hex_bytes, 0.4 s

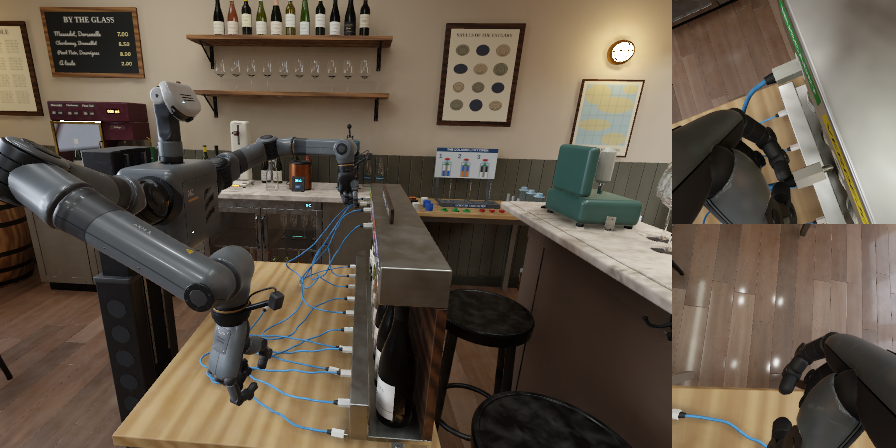R -134 457 549, 38 80 47, -46 60 -65, 11, tips 17 27 107, 26 66 109, 6 43 75, -13 41 67. L 83 309 1306, 22 72 -66, 10 -69 -72, 0, tips 17 -38 107, 24 -52 108, 6 -45 63, -14 -43 56. Base. Camera 636, 1 28 96, 100 -2 0

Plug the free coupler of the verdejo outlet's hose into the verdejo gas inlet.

800800800800800800E1480080080080080080080080080080080080086780D82180F8187DDFFF800800800800800800800800800800800800800800800
